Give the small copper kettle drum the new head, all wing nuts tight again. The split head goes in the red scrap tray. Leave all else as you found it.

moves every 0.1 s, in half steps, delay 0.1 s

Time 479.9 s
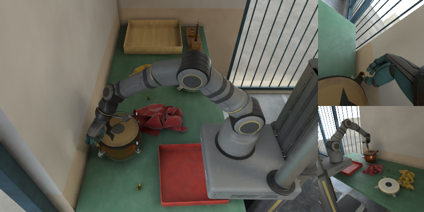C546 R443691388494600508418499443015t512526604i518554605m504553606e529600382

R511502505481632495500
R507504504480630499500
R505504503481630504500
R499500504484632508500e508608301
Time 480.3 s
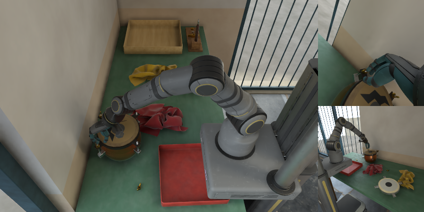C546 R445692388500600496402501522015t513525604i518554605m504553606e532601363

R494492501487634513500
R485490494490638518500
R483492492492640519500
R481500492497644520500
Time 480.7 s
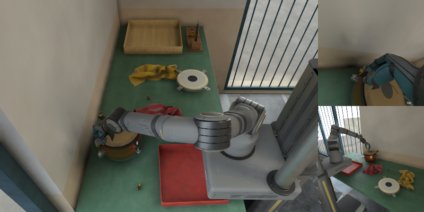C546 R444691388486598490450501587015t513525604i518554605m504553606e533628336

R483506494502636519500
R488522497503596515500
R496536501503540507500
R499530506499466494500e513500489
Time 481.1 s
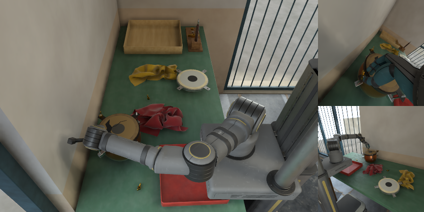C546 R441692387474596504517500599015t513525604i518554605m504553606e527643337

R498516508499406485500e530454478
R496500509503370480500e531408491
R496498507507358479500e516370526
R495500505513360480500
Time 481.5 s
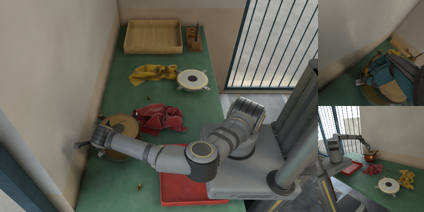C546 R440696388482598493467501594016t513525604i518554605m504553606e530632337

R495502505516364485500
R496502501517368490500i500499500
R494496499520368492500i500498500
R495490497521366497500t499500500e490434674
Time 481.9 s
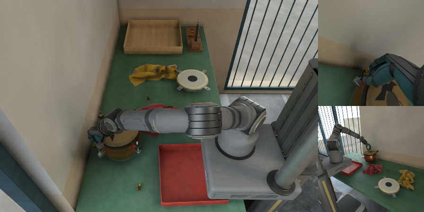C546 R440697388498600494408501540016t513525604i518555605m504553606e527607362

R493488496522360501500e488474645
R495490495521356507500e483502613
R497494495518354510500i500497500e477522587
R502498499517354514500
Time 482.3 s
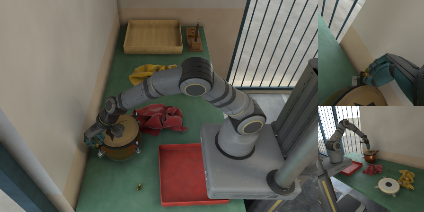C546 R439695388497600508409500458017t513524604i518554605m504553606e525604383

R504500501512354517500
R506502501509354521500t499502500
R505504503506356520500t498503500
R505504505502386517500i500500499
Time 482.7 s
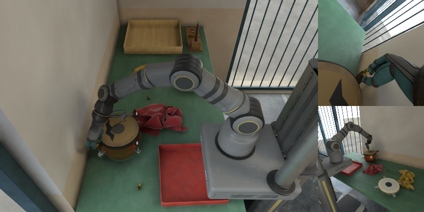C546 R439695387480598507465500406017t515523605i518552606m504553606e520611392

R503504505500434508500t496503500i500501500
R503504503t496503499i500502500
Rt495502499
hold
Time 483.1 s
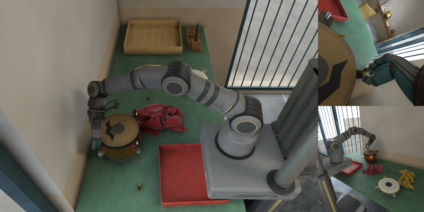C546 R439695388472596495515500401015t514525605i518553605m504553606e516620396

hold
Rt496502499
hold
hold
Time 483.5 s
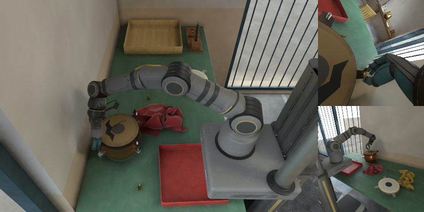C546 R439695388472596495515500401015t513525605i518554605m504553606e516621396

Rt496501499
hold
R502502500t497501499
R502494499
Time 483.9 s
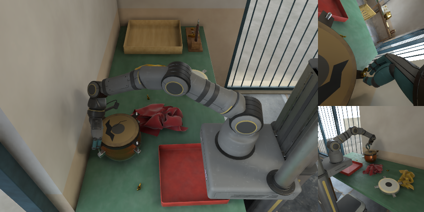C546 R439695388472596495515500401016t512525604i518554605m504553606e516621396

R502486499501506496500
R500478498500548490500t498502500e518458476
R499478498500594484500t499502500
R506484499497630479500t501501501
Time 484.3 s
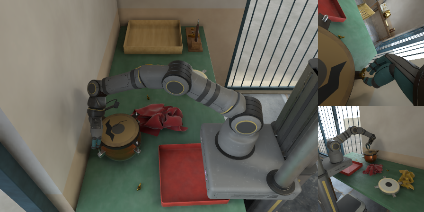C546 R439692387475597499500499400015t510526604i518554605m504553606e518614393

R518492500491642477500t502499501
R526498502486644480500t503499501
R528500504483642484500t502499500
R521500505482638490500
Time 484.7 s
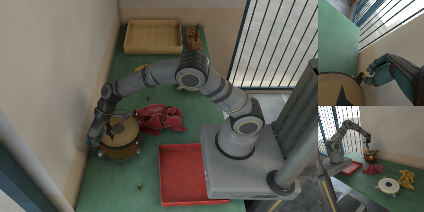C546 R443691387492599508424500435015t512525605i518554605m504553606e529601385

R517500506481634492500
R511502505482632498500e518502381
R507504504482630500500e510536338
R500502502484632507500
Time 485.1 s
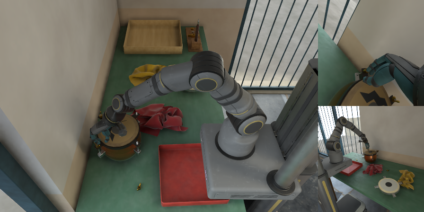C546 R446692388501600499400501502016t513525605i518554605m504553606e533598374

R494496501485632511500
R486490497490636516500
R481490495492640519500
R477496493495642521500
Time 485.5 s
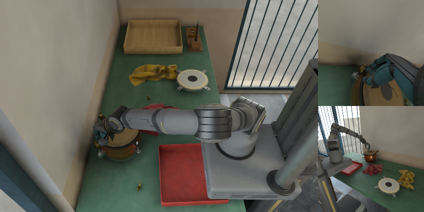C546 R445691388489599490441502581016t512525605i518554605m504553606e534624337

R477500493499644522500
R482514496502618519500
R492530500504572511500
R497536503502502500500e496524501
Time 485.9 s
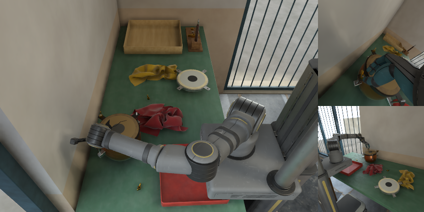C546 R441692387474596504517500599016t513525605i518554605m504553606e526644338

R497524505499432487500e523480481
R496508507500384482500
R496498507505362479500
R496498507509358480500
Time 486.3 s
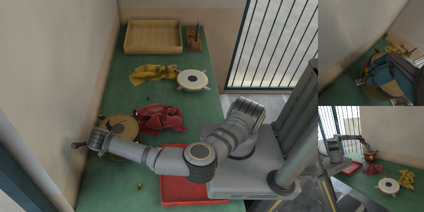C546 R440696388481598495477500597016t513525605i518554605m504553606e530635336

R495502505512360482500
R495502503516362485500
R496498499519364490500i500499500e486376682
R495492497520364494500i500498500
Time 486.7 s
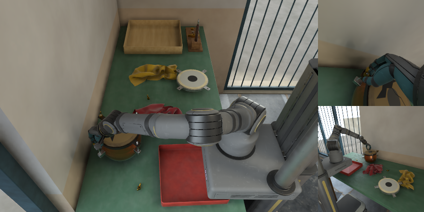C546 R440697388498600494412501547017t513525605i517555606m504553606e527608359

R495490497520362501500e491458660
R495490495519358505500i501497499
R497492495518354510500i501497499
R499496496518354512500
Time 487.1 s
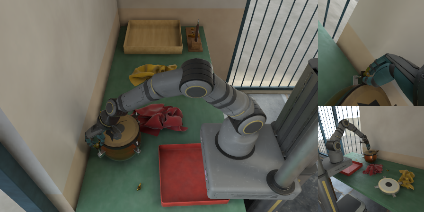C546 R440696388498600507406501466016t513525605i518554606m504553606e525604383

R502498499515354516500
R504500501510356519500i500498499
R505500503506356520500
R505498505502370519500e457582533
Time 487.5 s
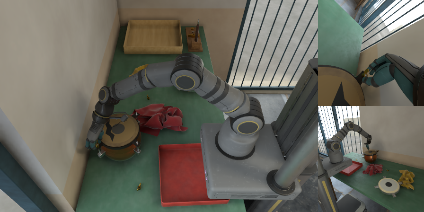C546 R439695387481598507468500405017t514523605i518553605m504553606e519613394

R505490505501414513500t497503499
R503482503499474504500
R500476498500548492500i499500500
R500476498498602483500t497502499
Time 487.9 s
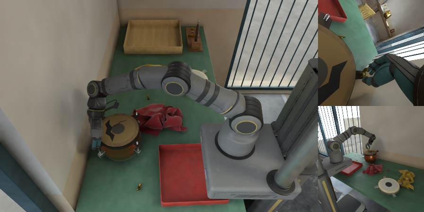C546 R439694388473596496514500401016t514524605i518552605m504553606e516620396

R509484498495634478500
R520494501491642477500t500499501i500501501
R526498502486644480500t501499501
R526500504483642484500e552446436
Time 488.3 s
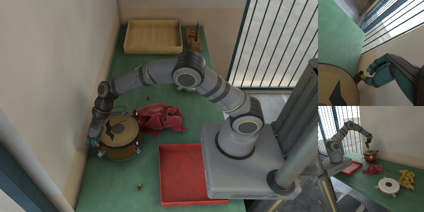C546 R441691387486599508446500416014t511526604i517553605m504553606e524605390

R521500505482638490500e542464428
R515502506481634493500e528484406
R509502504482632498500
R505502503481630502500
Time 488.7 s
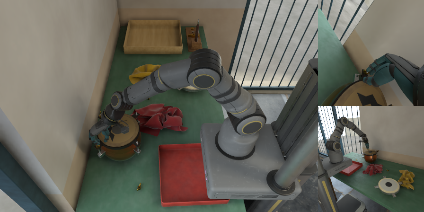C546 R446691388501600500400501496015t512525605i517554606m504553606e533598372

R500500502484632508500
R494496501487634513500
R484490496490638516500
R479490493492640519500
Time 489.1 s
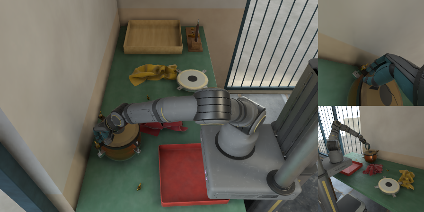C546 R446692389493599490428502570015t512525605i517554606m504553606e534617341

R477496493495642521500
R477502493501642521500
R484516496504610517500
R492534500504562509500e468560523
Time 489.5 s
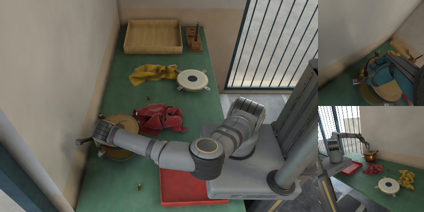C546 R441691387475597501506500600015t512525605i517554606m504553606e527642337

R500534502e490534508
R501522502
hold
R500500502
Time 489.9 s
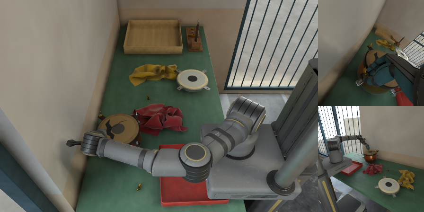C546 R441696387473596507523499597015t512525605i517554606m504553606e526646338

hold
hold
R497498505498452491500
R496496509497402485500
R496496509501364480500
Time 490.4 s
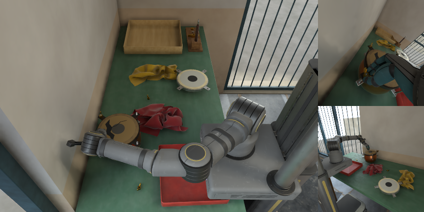C546 R440696387475597502508500600015t512525605i517554606m504553606e528642336

R496496507507358481500e518366529
R494500507512358482500e500352576
R495502505516362483500e488348629
R495500503519364488500i501499499
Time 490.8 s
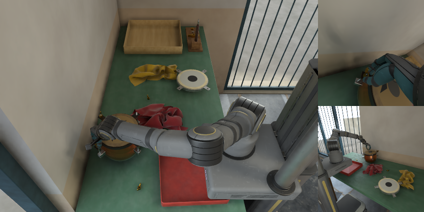C546 R440696388490599490438501579016t513525605i517554606m504553606e530624341

R494494499520366492500t500500499e489396686
R494490499521364499500
R493488496520360503500t499500499e490476646
R495490495519356507500i500498500e483502615
